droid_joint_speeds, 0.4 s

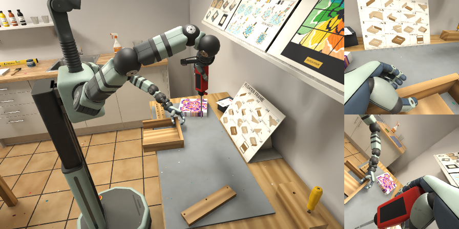R joints 146 37 26 50 55 -89 -127, 515 -356 473, 3 15 -99, 34 93 16, 25, tips -17 18 97, 18 51 103, 5 61 105, -13 61 102. L joints 70 24 80 79 13 -2 -38, 532 -73 77, -28 -74 -61, -95 28 11, 38, tips 12 -14 104, 18 -65 105, 4 -64 105, -11 -65 102. Torso joints 835. Base. Camera 107 -1084 816, 31 79 -53, 92 -40 -7

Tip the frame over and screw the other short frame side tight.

[0.00, 0.00, 0.00, -0.01, -0.01, -0.01, 0.00, 0.87, 0.000, 0.000, 0.000, 0.000, 0.000, 0.000, 0.000, 0.000, 0.000, 0.000, 0.000, 0.000, -0.07, -0.11, 0.00, -0.09, -0.03, 0.04, -0.03, 0.53, 0.000, 0.000, 0.000, 0.000, 0.000, 0.000, 0.000, 0.000, 0.000, 0.000, 0.000, 0.000, -0.001, 0.000, 0.000, 0.000]
